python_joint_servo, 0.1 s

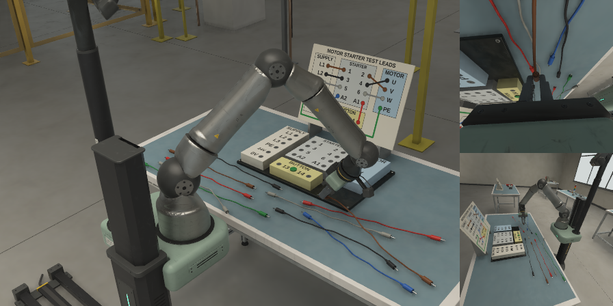R joints 25 41 -15 104 40 67 24, 453 -181 926, -1 57 -82, -100 -1 0, 12. Torso joints 565. Base. Camera -710 -1002 1888, 60 63 -49, 70 -71 -7
arm.servo_j([0.444, 0.724, -0.258, 1.813, 0.695, 1.167, 0.426])
arm.gripper.move(0.012)
torso.move(0.565)
base.move(0.000, 0.000, 0.000)

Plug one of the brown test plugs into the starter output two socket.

arm.servo_j([0.365, 0.669, -0.290, 1.752, 0.579, 1.177, 0.475])
arm.gripper.move(0.000)
